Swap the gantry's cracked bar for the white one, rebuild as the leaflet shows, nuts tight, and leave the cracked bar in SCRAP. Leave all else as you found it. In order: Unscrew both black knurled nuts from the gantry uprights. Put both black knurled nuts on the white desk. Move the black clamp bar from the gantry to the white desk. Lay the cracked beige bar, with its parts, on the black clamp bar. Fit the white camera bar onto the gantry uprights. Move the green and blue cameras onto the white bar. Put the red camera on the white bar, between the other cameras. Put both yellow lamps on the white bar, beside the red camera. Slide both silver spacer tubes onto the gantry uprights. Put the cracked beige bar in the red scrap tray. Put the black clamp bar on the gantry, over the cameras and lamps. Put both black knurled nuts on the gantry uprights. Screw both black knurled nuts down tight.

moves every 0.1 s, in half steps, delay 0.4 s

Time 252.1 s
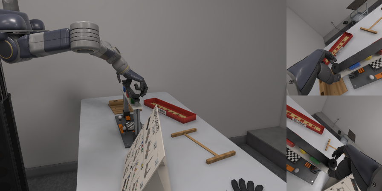C517 R491579520500600499593500538044t515517624i524577625m506577625r490541564l478540558e453506435 L470579605500600500407499464044t516483624i524423625m506424625r490460565l478460558e377520635

R499498498500438500500e498570487 L499498498501438502500
R497500499500436500500e500596500 L499498498501438502500
R497500499500432500500 L498498497500434500500
R497502499500430500500 L496500498500432500500
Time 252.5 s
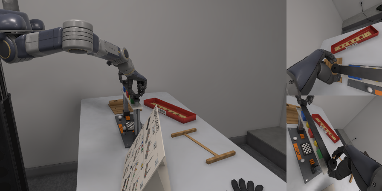C517 R491579520500600500561500579044t515517624i524577625m506577625r490540566l478539559e450506428 L470579605500600500438500421044t516483624i524423625m507424625r490460566l478461559e389522630

R497500499500446500500 L497500499500448500500e542506465
R496498501500466500500 L498500501500468500500e527484480
R496498501499484498500 L497498502500484500500
hold
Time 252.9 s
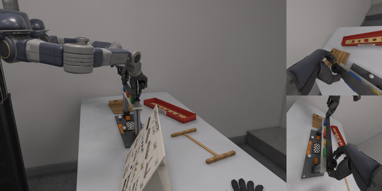C517 R492579520500600500518500598044t515517624i524577625m506577625r490540566l478539560e450522428 L470579605500600500482500402044t516483624i524423625m507424625r490460566l478461559e401523623

hold
L499498498
Rt500504500i500495500m500496500 Lt499496500i500504500m500504500
R500498500500502500500t500505500 L499498498500504500500t499495500i500505500m500505500
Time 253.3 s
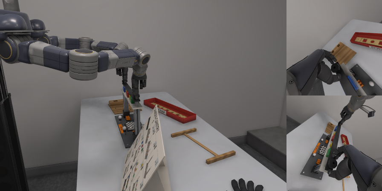C517 R491579520500600500490500599044t515517624i524577625m506577625r490540566l478539560e452526432 L470579605500600500510500401044t516483624i524423625m507424625r490460566l478461559e407522619

R499498498500504500500i500495500m500496500 L497498499i500505500m500505500
R497498499500504500500t500504500i500495500m500496500 L496498501500504500500t500495500i500505500m500505500
R497498499500506500500t500504500i500495500m500496500 L497498499500506500500t500496500i500505500m500505500
R497498499500506500500i500495500m500496500 L497498499500506500500t500496500i500505500m500505500
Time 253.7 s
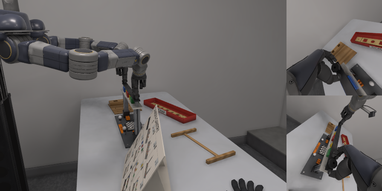C517 R491579520500600500490500599043t515518624i524576625m506576625r490540566l478539560e452526432 L470579605500600500510500401043t515482624i524424625m506425625r490460566l478461559e407522618

R497498499502506499500t500499500i500494500m500496500 L497500499500506500500t500501500i500505500m500500499
R497500499502508499500i500499500m500496501 L499500498500508500500t500496499i500501500m500502499
R496500498500512500500m500496501 L499500498500514500500t501489497i499504499m500505498r500500498l501500498
R498500497500526500500t500502500i500498499m501500500e497484488 L497500499500526500500t501483496i499506498m500508498r500500497
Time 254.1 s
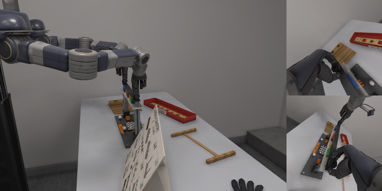C517 R492579520500600500493500600032t515523624i524569626m506570625r490540566l478539560e452526432 L470579605500600500507500400031t515477625i524431625m506430626r490460566l478461559e406522619

R499500498500540500500t501508499i499493499m500498499r500500499l501500499 L497498499500540500500t500487497i499505498m500506498l501499497
R499498498500554500500t501514497i499491498m500495497r500500497l501500497 L497498499500554500500i499505498m500506498r500500497e466486528
R499498498499564498500t501515497m499492497 L497498499500564500500r500500497l501500498
R498498497500568500500t502512497m500493497r500500497 L497498499499568498500l500500498e445484536
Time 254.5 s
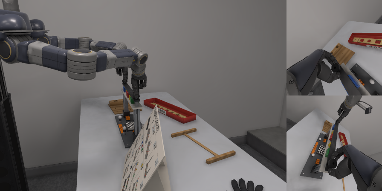C517 R491579520500600500499500600031t515521624i524567626m506567626r490540566l478539560e451526430 L470579605499600500500500400029t515476624i524432626m506431625r490460566l478461559e405522620

R496498498500568500500t502513497m500492497r500500497l501501497e504460507 L497498499499568498500t500486497i500506499m499507498r500500497l500500498
R497498499500568500500t502514497i498492498 L497498499500566500500t500484496i500507499m499508498l500500498
R497498499500568500500t502511498i499494499m499493498r500500497 L499498498500566500500t500482495i499508498r500499497l500499498
R499498498500572500500r500501497l500500498e518484538 L499498498499570498500r500499497l500499498e443494526
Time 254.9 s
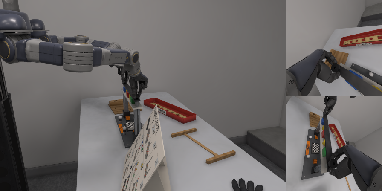C517 R492579520500600500537500593027t514524624i524565626m506567625r490540564l479539557e450518426 L470579605499600500462500407028t516475624i523432625m507432625r490460562l479460556e397519626

R500498500500580500500l500500498 L499498498499578498500t499485497i499506499m500507498l500499498e444484520
R500498500500584500500i499494498r500501497l500500498 L497500499500582500500t499486497r500499498l500499498
R497498499502580499500t502512497i499493498l500501498e523504567 L497500499500578500500t500485496i499507498e464488512
R499498498500574500500t502514497m500493497r500501498 L500498500500574500500t500483495m500508497r500499499
